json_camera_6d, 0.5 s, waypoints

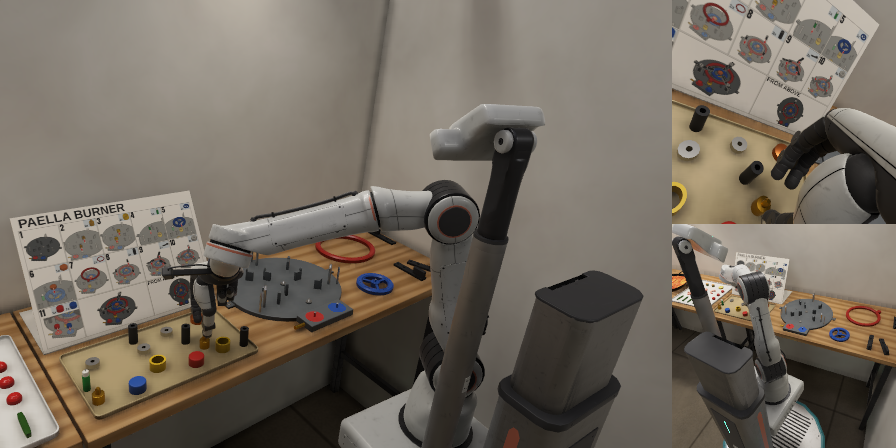R -298 223 1160, -12 91 39, -38 -40 83, 37, tips 21 38 176, 33 96 178, 9 96 177, -14 57 94, -30 56 84. Base. Camera 760, 12 -91 -39
{"arm": {"position": [-0.298, 0.223, 1.160], "rotation": [-0.916, 0.055, -0.396, -0.383, -0.405, 0.830], "gripper": 0.037, "thumb": [0.021, 0.038, 0.176], "index": [0.033, 0.096, 0.178], "middle": [0.009, 0.096, 0.177], "ring": [-0.014, 0.057, 0.094], "little": [-0.030, 0.056, 0.084]}, "base": [0.000, 0.000, 0.000]}

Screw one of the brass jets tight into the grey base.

{"arm": {"position": [-0.302, 0.261, 1.178], "rotation": [-0.916, 0.056, -0.397, -0.384, -0.404, 0.830], "gripper": 0.022, "thumb": [0.021, 0.047, 0.176], "index": [0.033, 0.087, 0.178], "middle": [0.009, 0.087, 0.177], "ring": [-0.014, 0.058, 0.094], "little": [-0.030, 0.056, 0.084]}, "base": [0.000, 0.000, 0.000]}
